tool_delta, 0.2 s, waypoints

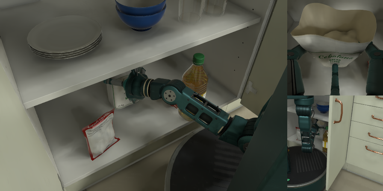R -77 615 695, -42 56 71, 89 41 20, 108, tips 0 -75 153, 63 36 154, -34 20 156. Camera 739, -1 69 72, 100 2 0

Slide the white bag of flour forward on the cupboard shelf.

R498502487501502500485t500518503i476482502m507493499
